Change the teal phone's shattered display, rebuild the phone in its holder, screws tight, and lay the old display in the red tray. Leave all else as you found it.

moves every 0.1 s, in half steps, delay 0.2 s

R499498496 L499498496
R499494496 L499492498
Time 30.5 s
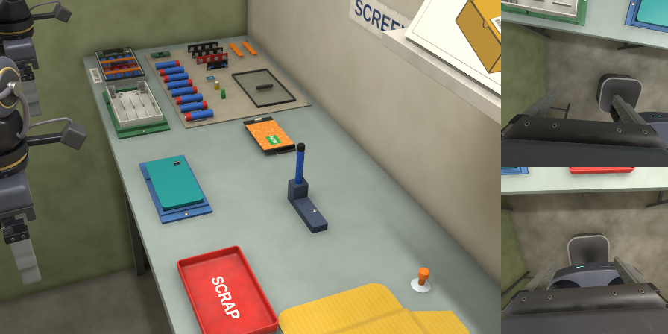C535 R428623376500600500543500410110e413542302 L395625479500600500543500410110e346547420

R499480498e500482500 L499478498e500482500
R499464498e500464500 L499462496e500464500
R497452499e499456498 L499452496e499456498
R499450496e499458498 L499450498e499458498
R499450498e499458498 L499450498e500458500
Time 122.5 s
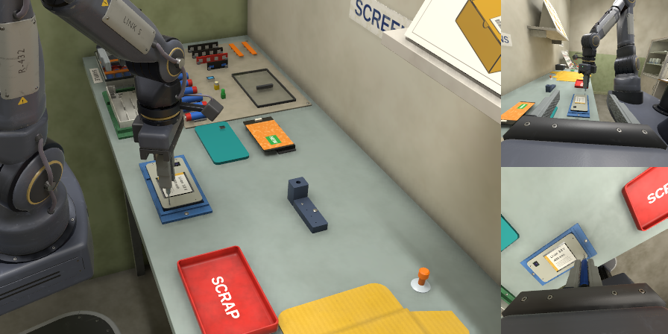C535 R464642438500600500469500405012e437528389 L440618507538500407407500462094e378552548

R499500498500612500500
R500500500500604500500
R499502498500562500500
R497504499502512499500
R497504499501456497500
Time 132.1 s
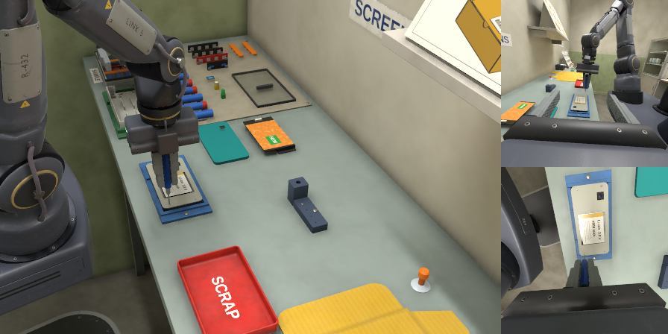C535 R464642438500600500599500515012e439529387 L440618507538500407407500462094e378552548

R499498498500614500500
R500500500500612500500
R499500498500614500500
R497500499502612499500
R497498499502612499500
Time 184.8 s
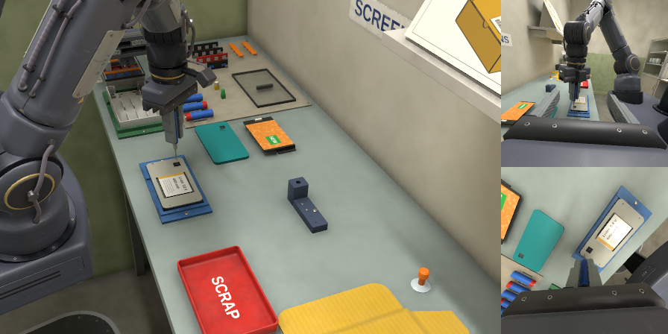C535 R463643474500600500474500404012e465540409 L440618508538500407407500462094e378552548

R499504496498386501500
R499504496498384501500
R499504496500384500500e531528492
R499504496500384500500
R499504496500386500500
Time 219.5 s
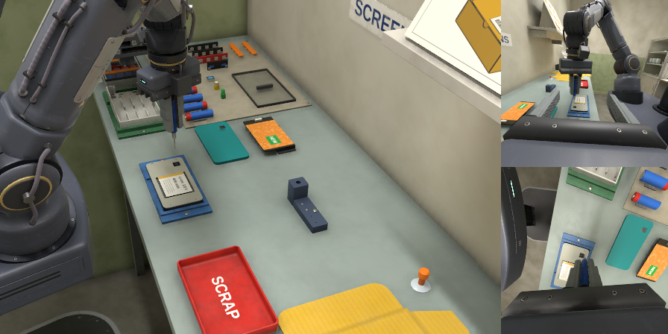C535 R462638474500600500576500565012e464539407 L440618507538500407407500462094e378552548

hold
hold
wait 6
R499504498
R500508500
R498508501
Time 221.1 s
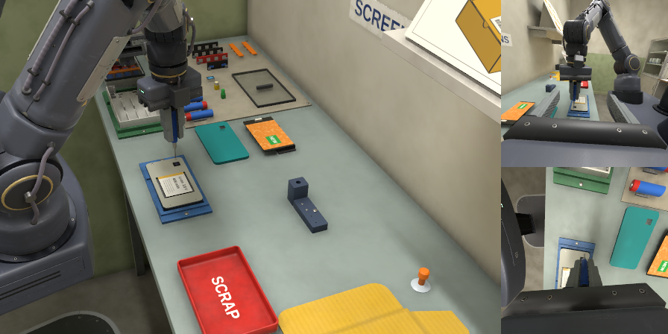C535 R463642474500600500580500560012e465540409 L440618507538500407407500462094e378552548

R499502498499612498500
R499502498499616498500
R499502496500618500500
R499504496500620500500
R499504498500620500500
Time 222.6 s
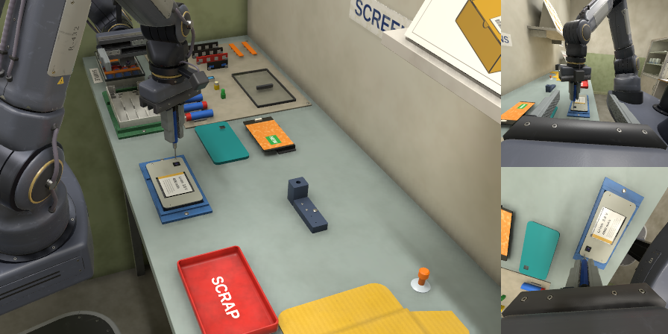C535 R463643474500600500419500441012e445531419 L440618507538500407407500462094e378552548

R499504498500612500500e457494529
R499504498500570500500
R499504498499524498500
hold
hold
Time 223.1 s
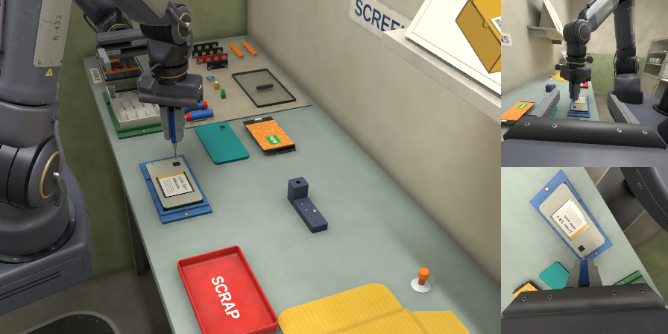C535 R463643474500600500402500522012e438530423 L440618508538500407407500462094e378552548

R499502498500450500500e498500505
R499504498500400500500
R499504498502384499500
R499504496502382499500
R499504496500382500500
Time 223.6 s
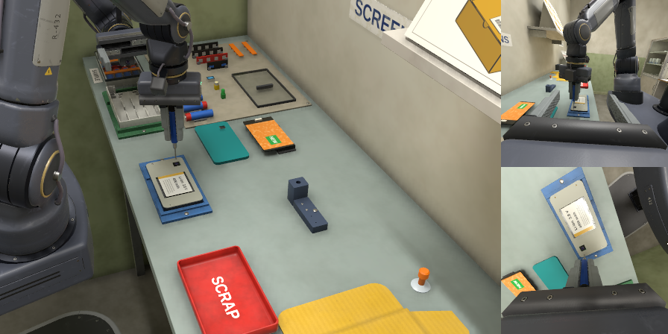C535 R463643474500600499403500476012e441530422 L440618508538500407407500462094e378552548

R499504496500380500500
R499504496500378500500
R499504496500380500500
R499504496500382500500
R499504496500382500500
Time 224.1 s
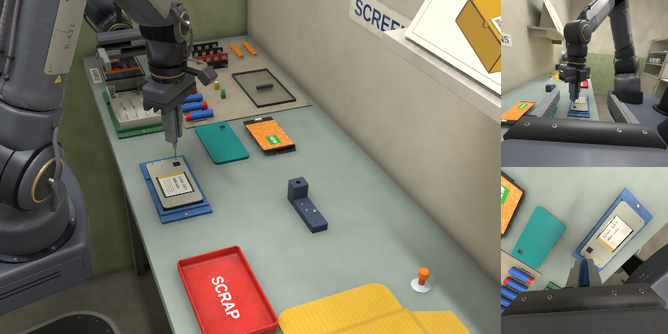C535 R463642474500600500479500402012e448532417 L440618508538500407407500462094e378552548

R499504496498378501500
R499504498498382501500
R499504496500382500500
R499504496500380500500
R499504496500378500500
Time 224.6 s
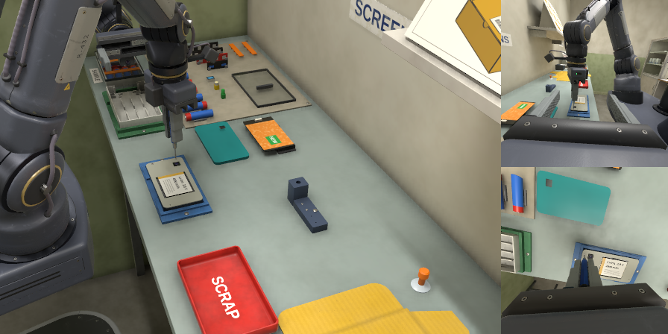C535 R463642474500600500578500437012e454534414 L440618508538500407407500462094e378552548

R499504498500378500500
R499504498500380500500
R499506498500380500500
R499506498500380500500
R499506496500382500500
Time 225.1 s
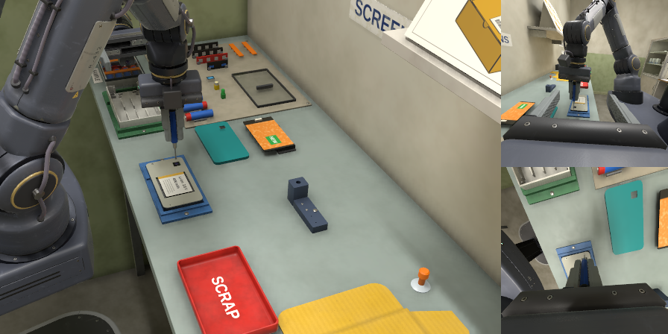C535 R463642474500600500590500544012e461537411 L440618507538500407407500462094e378552548

R499506496500382500500e533522490
R499506496500380500500
R499506496500380500500
R499506498500390500500
R499506498500428500500
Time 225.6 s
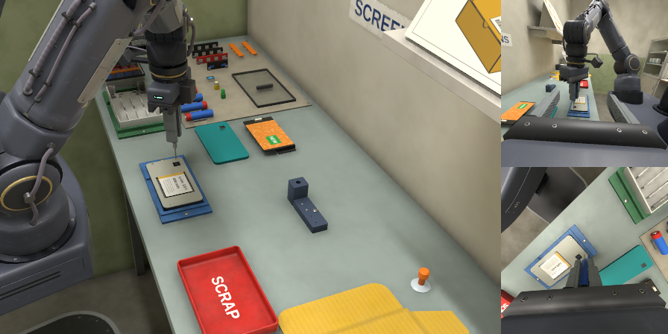C535 R463642474500600500501500600012e468542408 L440618507538500407407500462094e378552548

hold
hold
hold
R499430498
R499366496
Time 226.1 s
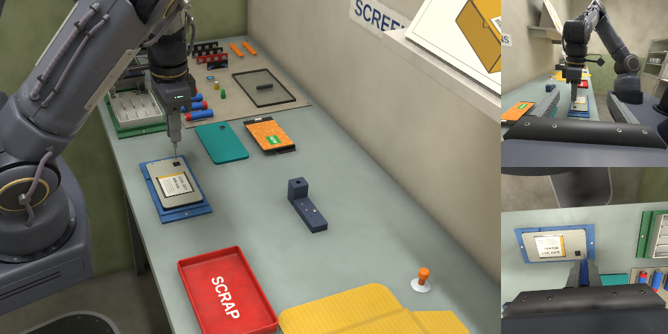C535 R463642474500600500460500592012e470544407 L440618507538500407407500462094e378552548

R496398495
R497464497
hold
hold
hold
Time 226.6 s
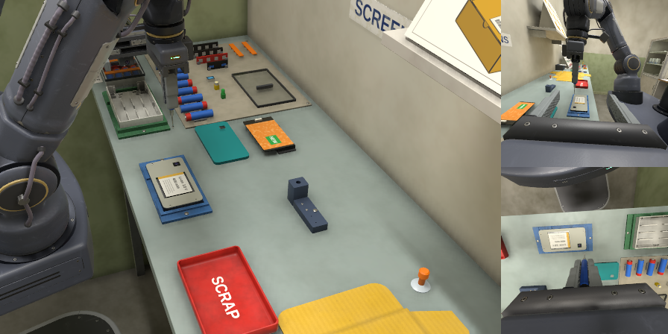C535 R462624474500600500460500592012e462538400 L440618507538500407407500462094e378552548

hold
hold
R522502483500514500500
R546506468500534500500
R570514452500552500500
R587520442500566500500
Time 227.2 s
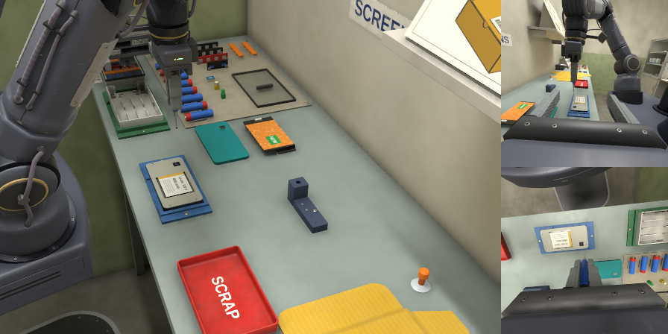C535 R467624471500600500471500596012e462538398 L440618508538500407407500462094e378552548

R597522435502574499500
R601524432499576498500
R602526430499578498500
R601526432500578500500
R602524431500578500500
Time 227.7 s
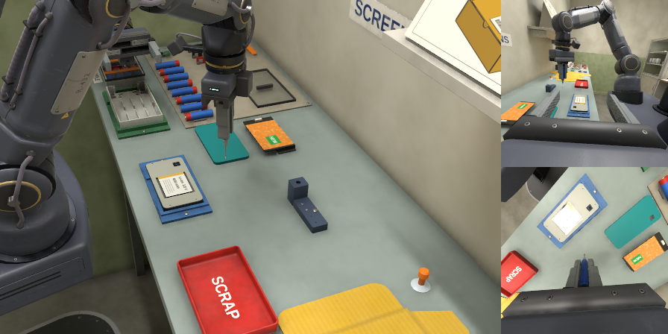C535 R494631454500600500539500592012e461539391 L440618507538500407407500462094e378552548

R599524435499574498500
R594526437499568498500
R583524443499556498500e537528495
R564518454499540498500
R543512471500522500500
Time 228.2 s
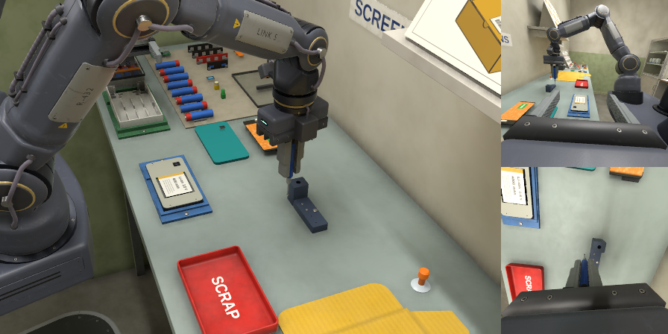C535 R521638436500600500588500547012e469544390 L440618507538500407407500462094e378552548

R518506487500510500500
hold
hold
hold
hold
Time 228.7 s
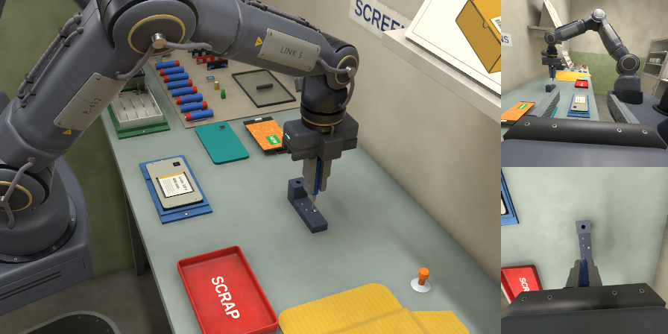C535 R527640432500600500593500537012e471547389 L440618507538500407407500462094e378552548

hold
R498498501
hold
R498498501
hold
R498498501
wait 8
R497504499
R497508499
R497508499
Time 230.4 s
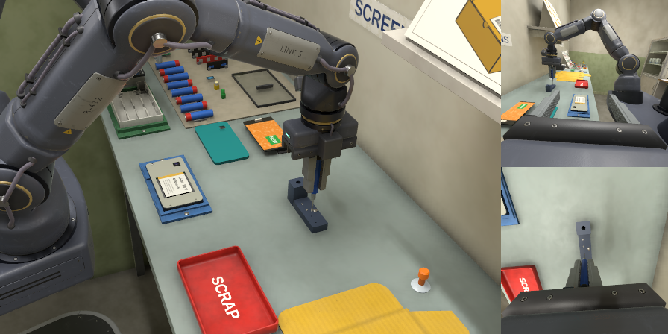C535 R527640433500600500593500537012e472547390 L440618507538500407407500462094e378552548

R497506499
hold
hold
hold
R499500498
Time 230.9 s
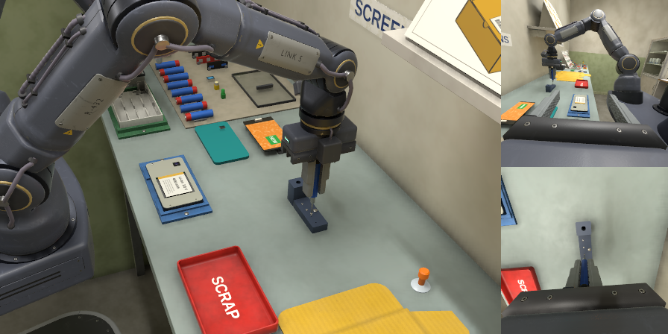C535 R527642433500600500593500537012e472547390 L440618507538500407407500462094e378552548

R499500496
R499502496
hold
R498502501
hold
hold
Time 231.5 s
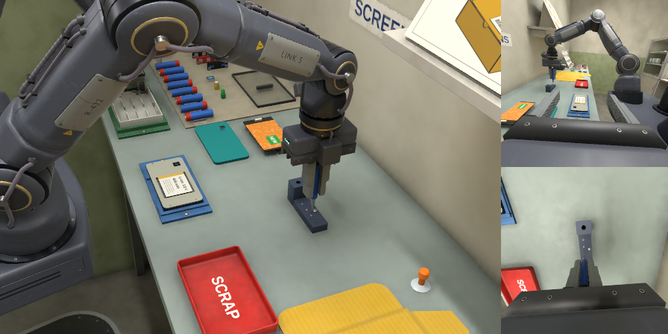C535 R527643432500600500593500537012e472547390 L440618507538500407407500462094e378552548

R497498499
hold
hold
R499500498
R497502499
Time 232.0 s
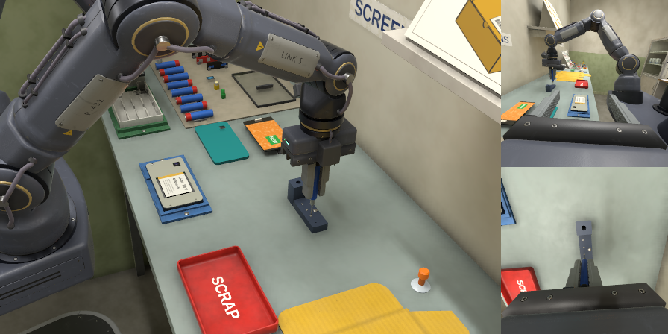C535 R527643432500600500593500537012e472547390 L440618507538500407407500462094e378552548

hold
R495498498
R492498497
R490498495
R488498496
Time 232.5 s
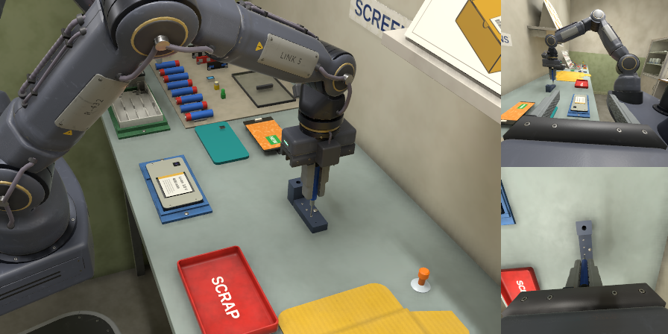C535 R526643432500600500593500537012e472547389 L440618507538500407407500462094e378552548

R490498495
R490498497
R492496497
R492490497
R495484498
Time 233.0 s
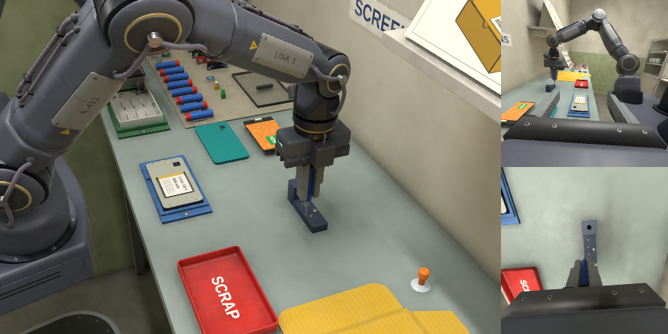C535 R524643431500600500593500537012e470546389 L440618507538500407407500462094e378552548

R496482500
R497482499
hold
hold
R497498499
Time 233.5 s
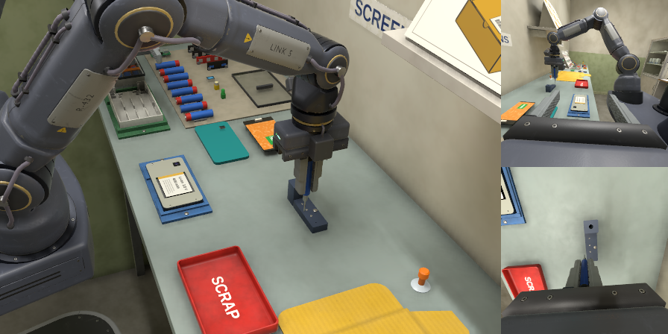C535 R523639431500600500593500537012e469544388 L440618507538500407407500462094e378552548

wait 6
R484492508500520500500
R466488517500542500500
R450488525499564498500
R437492532500584500500
R429496538501596502500
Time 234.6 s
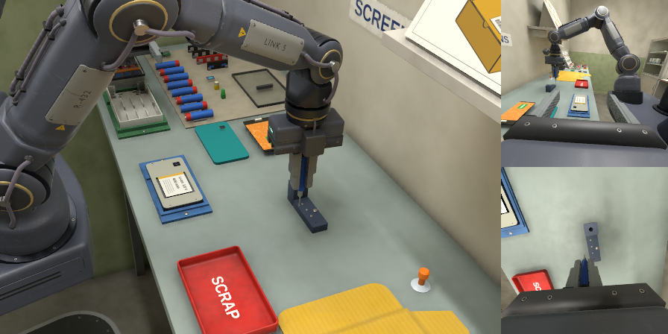C535 R519638433500600500599500516012e465541390 L440618507538500407407500462094e378552548

R427498538500602500500
R425498539500604500500
R423498540501604502500
R427500538501602502500
R427500538500604500500
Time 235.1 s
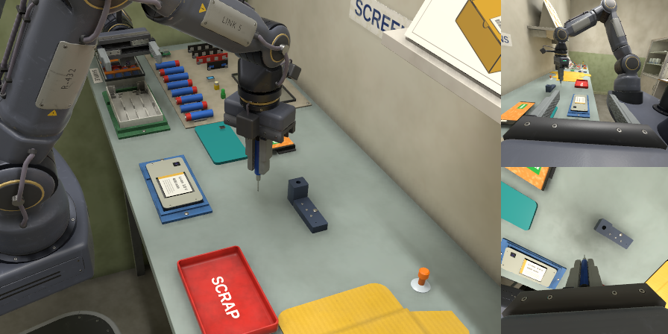C535 R499637444500600500572500431012e456535394 L440618507538500407407500462094e378552548

R425498539500604500500
R423498540502604499500
R424498537502604499500
R426498536501604502500
R425500539501604502500
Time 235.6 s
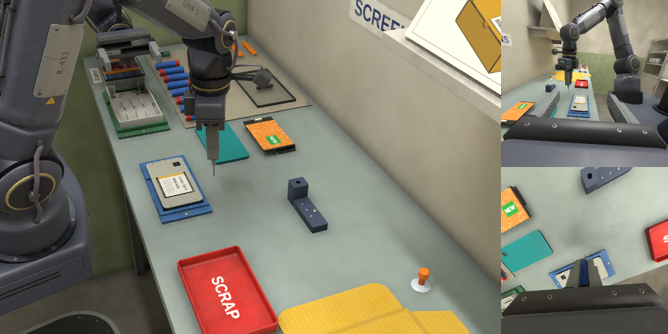C535 R479638455501600500484500401012e450531399 L440618507538500407407500462094e378552548

R425500539500602500500
R427504538500596500500
R425508539503588501500e488498537
R442510528502562499500e492500531
R460510517500538500500
